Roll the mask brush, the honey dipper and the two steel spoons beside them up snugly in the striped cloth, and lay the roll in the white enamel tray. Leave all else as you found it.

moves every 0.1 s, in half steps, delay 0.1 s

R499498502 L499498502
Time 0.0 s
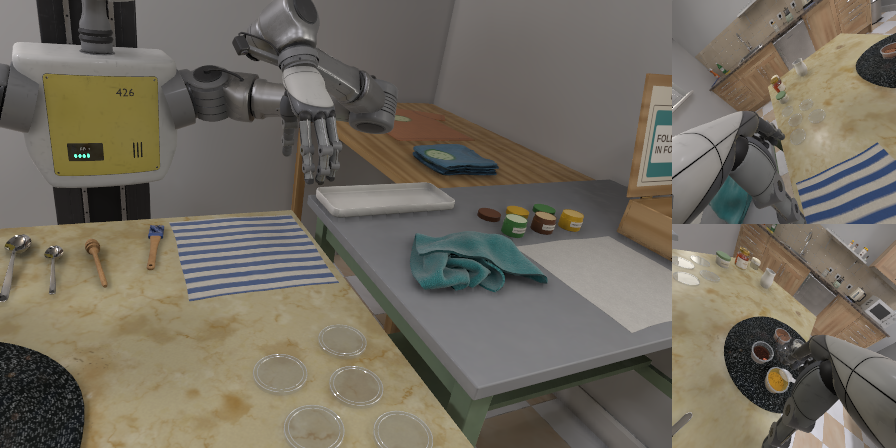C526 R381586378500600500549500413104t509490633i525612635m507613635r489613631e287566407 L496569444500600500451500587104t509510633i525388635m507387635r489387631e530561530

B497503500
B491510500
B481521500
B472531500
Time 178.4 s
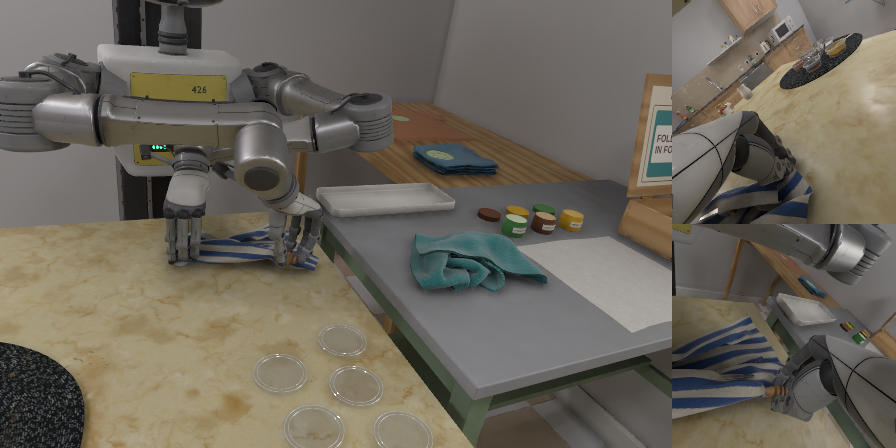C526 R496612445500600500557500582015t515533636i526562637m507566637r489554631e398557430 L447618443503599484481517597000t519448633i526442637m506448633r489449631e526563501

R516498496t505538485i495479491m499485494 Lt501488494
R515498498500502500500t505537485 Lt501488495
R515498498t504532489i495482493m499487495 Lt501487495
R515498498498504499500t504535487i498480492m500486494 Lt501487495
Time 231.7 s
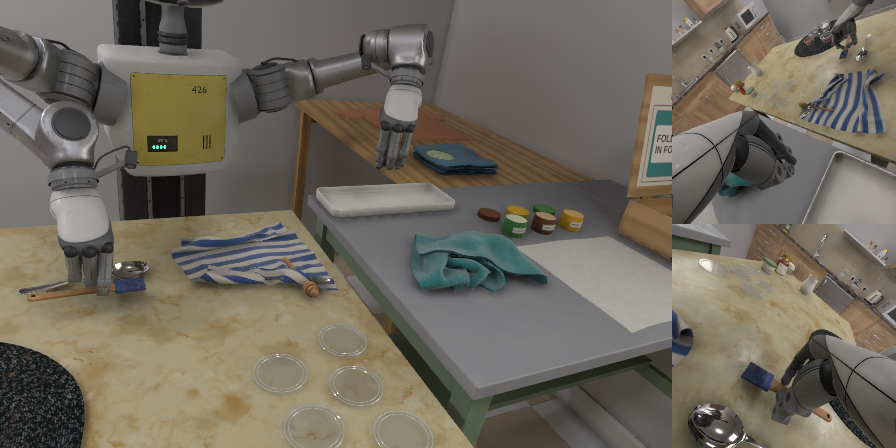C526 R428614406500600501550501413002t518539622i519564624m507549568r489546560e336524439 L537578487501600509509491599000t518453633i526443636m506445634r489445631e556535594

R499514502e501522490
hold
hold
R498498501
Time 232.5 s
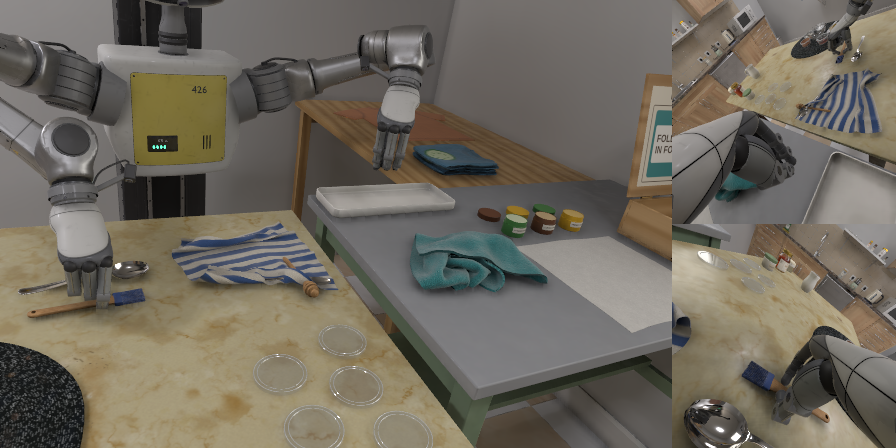C526 R428620406500600500549500413002t518539623i519564624m507549568r489546560e335529437 L534579487501600509514491599000t518453633i526443636m506445634r489445631e556536594

R499496502t500498500i500502500 L456518494498528501500
R499492502t499496500i499503500m500499504r500499503 L455518496498528501500
R499486502t499493500i499506500m500499506r500499506 L455518496499526502500
R501458502t499493500i499506500m500500506r500499507 L455520496499526502500
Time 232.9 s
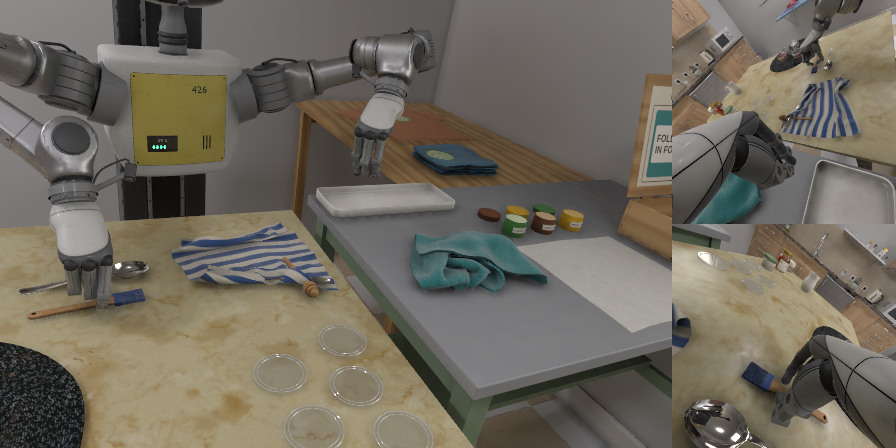C526 R428619406500600500549500413006t517536622i518567624m507548570r489546562e335528437 L526583486502600508533492594000t518453633i526443636m506445634r489445631e557537590

R509430507m500500507r500499506 L457518497498526499500
R524426517500488500500m500500506r500499505 L457518497498528499500
R542442528499474502500m500499505r500498504 L456518494498528501500
R562466540500458500500m500500502r500499502e537472502 L457520492499526502500
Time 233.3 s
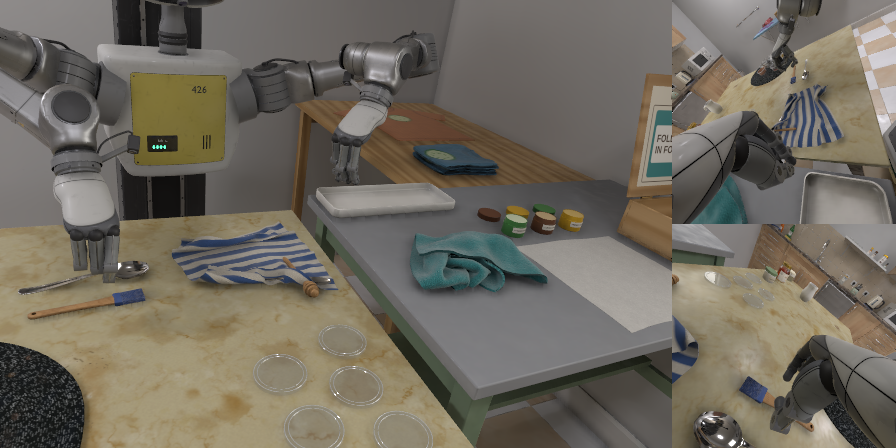C526 R432607408500600500554500416014t516530622i518572624m507547578r489544570e335523440 L517588485503600507551493586000t518453633i526443636m506445634r489445631e558538586

R577484552500444500500m500500501 L458520495499526502500
R585492559500438500500m500500501 L458518495499526502500
R589494562500436500500 L460518495498526501500e501506465
R589494562501436498500 L463518492498520501500e501504467
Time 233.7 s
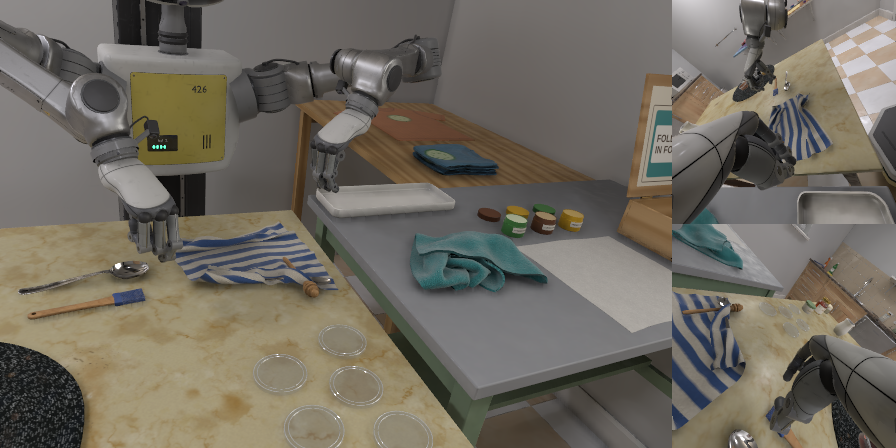C526 R448603418499600500582501443014t516530622i517573624m507547580r489543571e343518440 L508592483504600505566494575000t518453633i526443636m506445634r489445631e559539579

R589494562501434498500 L467518491498514501500
R589492562502434499500 L470518490498512501500
R589492560501436498500 L472520490497510503500
R589492560501436498500 L472520488499508504500
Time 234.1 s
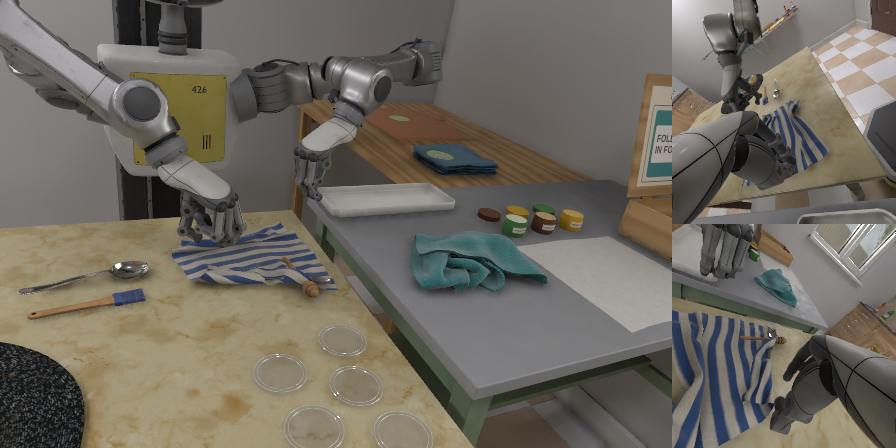C526 R466602431499600500599501486014t516530622i517573624m507547580r489543571e360512441 L502596480503600503574495567000t518453633i526443636m506445634r489445631e559541573

R585496559500438500500 L472518488499508502500i499502499
R576502556502442499500 L473518484498508501500
R565506549501450498500 L473518486498508501500
R555514542501464498500e561558482 L472520488498508501500
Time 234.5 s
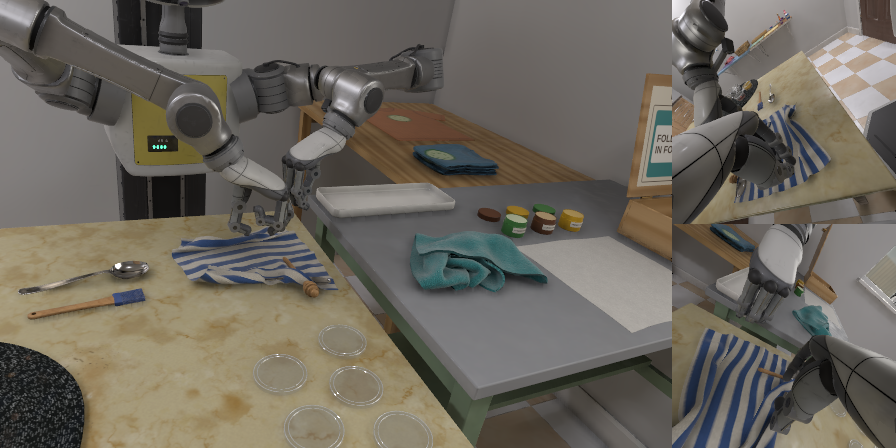C526 R484602442499600500596500528014t516530622i517573624m507547580r489543571e376521436 L496600477502600502578497563000t518453633i526443636m506445634r489445631e559543567

R545520533501474498500e557544491 L474518489498508501500
R538522529501480498500 L474518489497508503500
R535522524500482500500 L475518487497508503500
R520516516500488500500 L481512493
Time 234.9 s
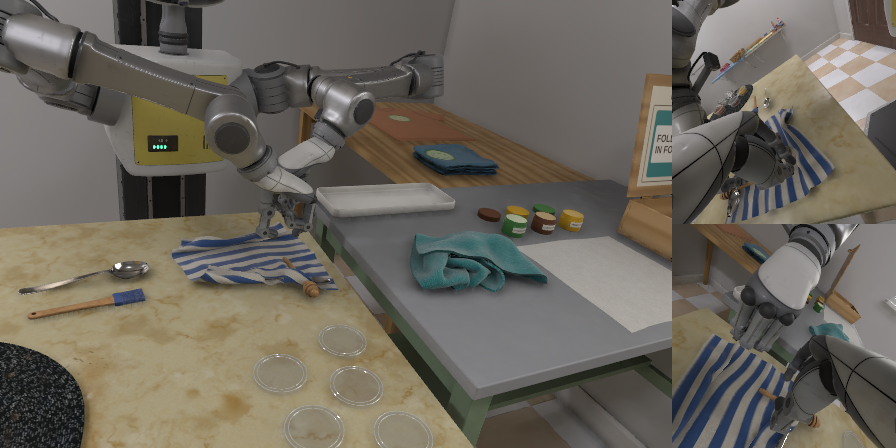C526 R493606448500600500590500544014t516530622i517573624m507547580r489543571e387530433 L492604475500600501581499559000t518453633i526443636m506445634r489445631e559546561

hold
hold
hold
hold
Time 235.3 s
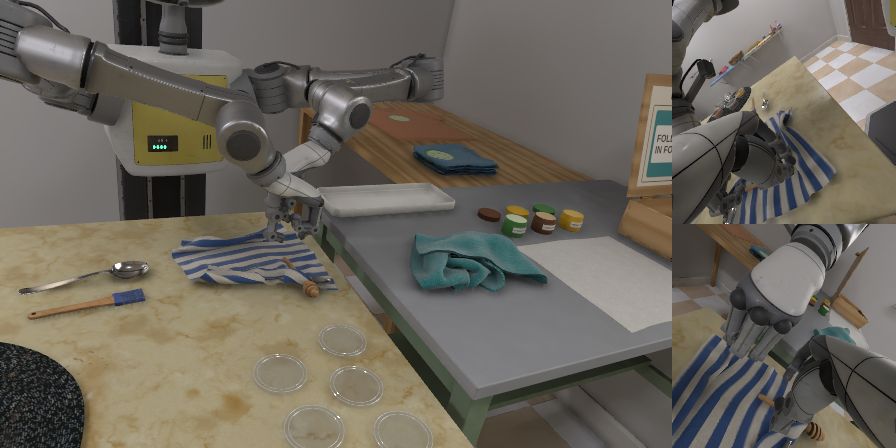C526 R496608450500600500587500549014t516530622i517573624m507547580r489543571e391534433 L490606474500600500582500557000t518453633i526443636m506445634r489445631e559547559

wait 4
R498498499
hold
hold
hold
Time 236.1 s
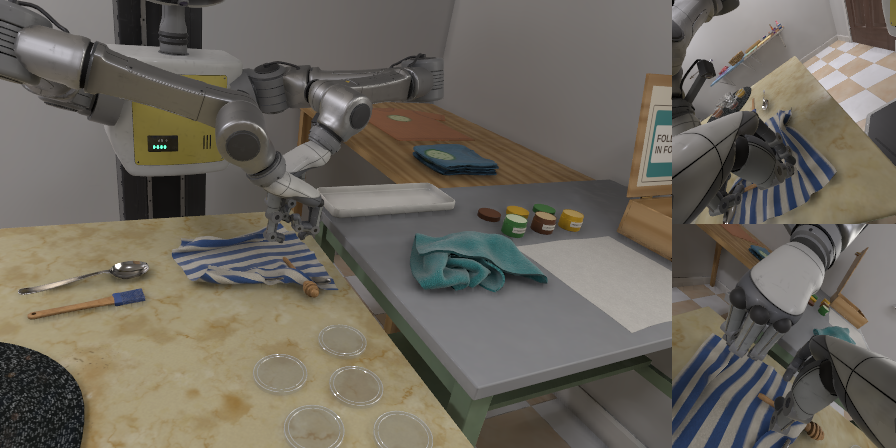C526 R496608450500600500587500549014t516530622i517573624m507547580r489543571e391534433 L490606474500600500582500557000t518453633i526443636m506445634r489445631e559547560

R496528501t501504500i501496500 L493514496500504500500
R493558502t501505500i501495500 L488532491500506500500
R494560500t501505500i501495500e510526494 L485542486500508500500e496520468
R496538501t501505500i500495500 L487538488501506498500
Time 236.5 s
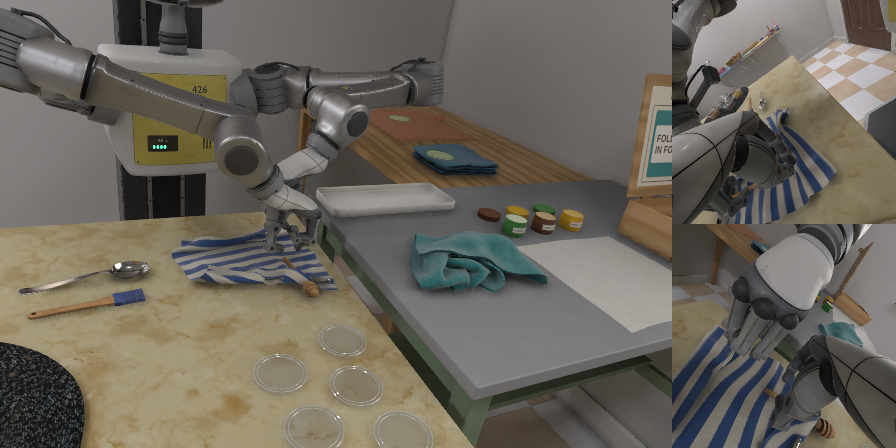C526 R495616450500600501587500549009t517533622i518569624m507547580r489543571e391537432 L489610473499600500584500555000t518453633i526443636m506445634r489445631e559549557

R498518501t501505500i500495500 L489528495
R498510501t501505500i500495500 L492518498
Rt501505500i501494500 L494516500i499503499
R498500501t501505500i501494500 L496514499t501495499i499509498m500501500r500504500
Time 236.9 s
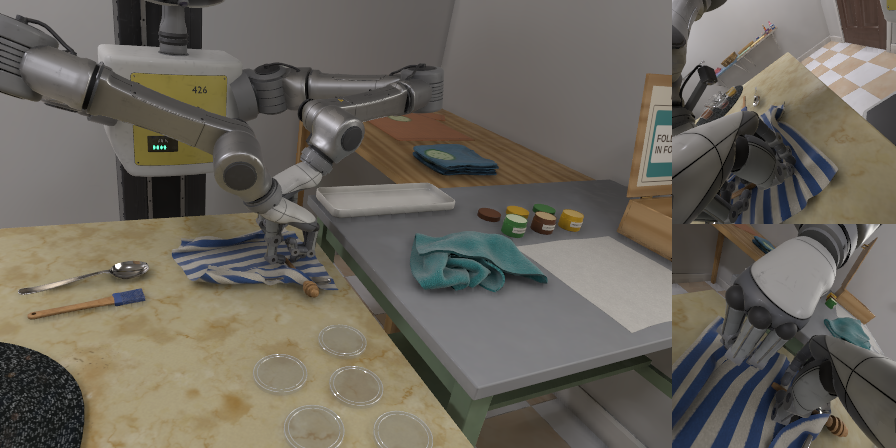C526 R495620450500600500587500549000t518539622i519564624m507547580r489543571e392539432 L487616471500600501585500553000t518453633i526443636m506445634r489445631e559552553

Rt501505500i501494500 L498508499t502488496i497513496m500503499
Rt500501500i500498499 Lt504482493i496515494m500505498
Rt501507497i501493496m500500499r500500499 L498500501
Rt501513494i502487493m500500496r500500497 Li496514494
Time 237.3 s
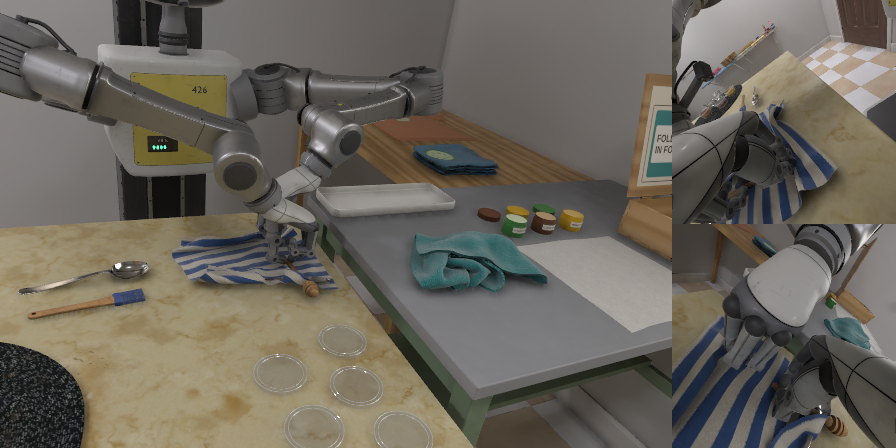C526 R495620450500600500587500549000t518541623i519560625m507547580r489543571e392539432 L487618471500600501585500553000t518452633i526445636m506446634r489449631e559553553

Rt502516493i503485492 Lt502482493i495514494
Rt502516493m500500496r500500497 L498500501500502500500t502482493
Rt502517493m500500497r500500497 Lt502483493
Rt502517493m500500497r500500497 L498500501500500500500t502483493i496515494
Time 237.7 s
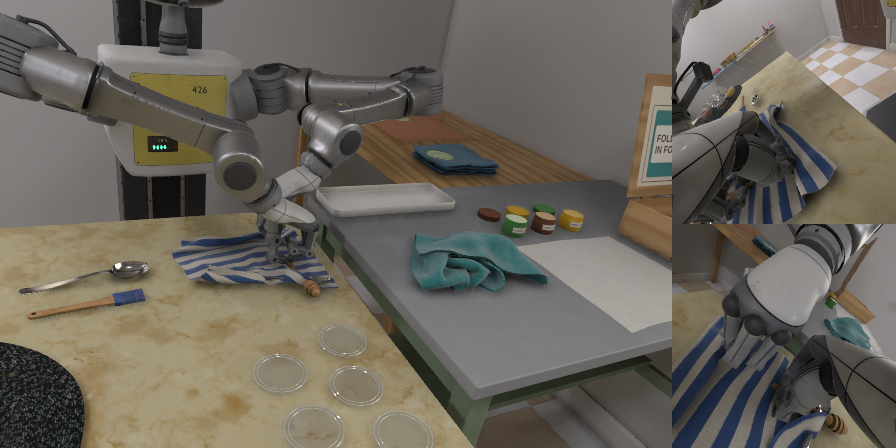C526 R495620450500600500587500549000t518541623i519559624m507547576r489543568e392539432 L487618471500600501585500552000t518452633i526445636m506446634r489449631e559553553

Rt502517493m500500497r500501497 Lt502482492
Rt502516493m500500497r500501497 Lt502483492
Rt502516492m500500497r500501497 Lt502483493
Rt502516492m500500497r500501497 Lt502483493
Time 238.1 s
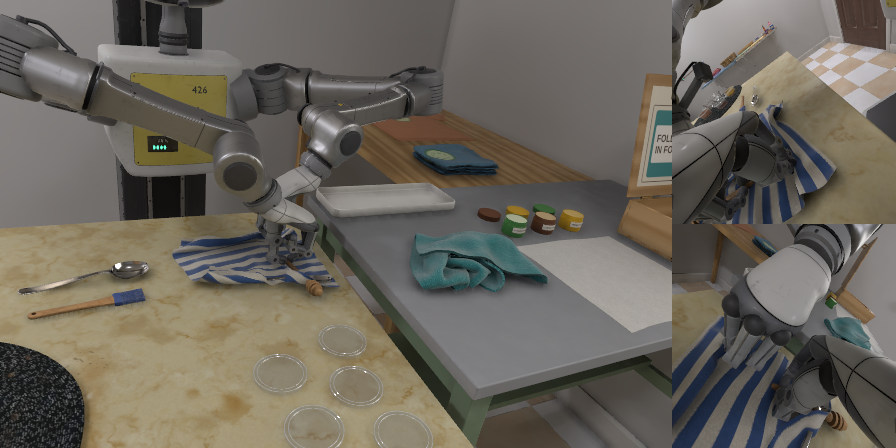C526 R495620450500600501587500549000t518542624i519559624m507547572r489544563e392539432 L487618471500600501585500552000t518452633i526445636m506446634r489449631e559553553

Rt502516493i503485492m500501497 L498504499t502482493
Rt502516493r500501498 L498506499t502482492
Rt502516493m500501498r500501499 L499508502t502482492
Rt502517492 L499510502t502482492
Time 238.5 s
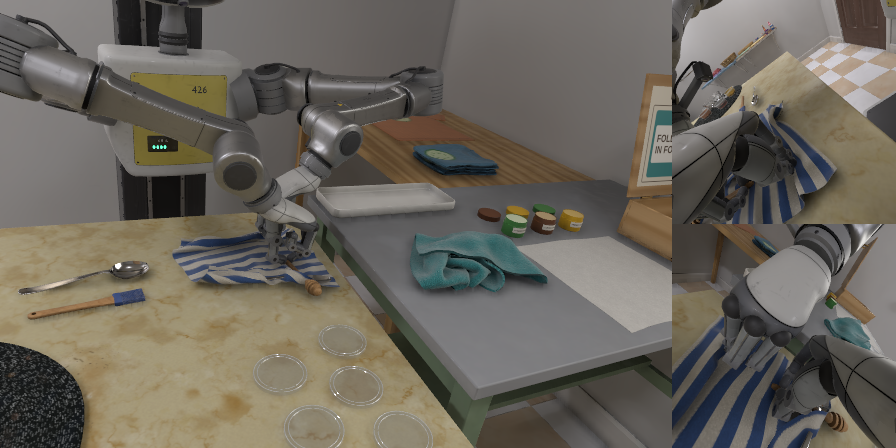C526 R495620450500600500587500549000t518542624i519559624m507548569r489545561e392539432 L486618471500600501585500552000t518452634i526446636m506447634r489449631e559553553

Rt502517492r500501500 Lt502482492
Rt502517492 L499512502t502482492
Rt502517492 Lt502482492
Rt502517492 Lt502482492
Rt502517492 Lt502482492
Rt502517492 Lt502482492
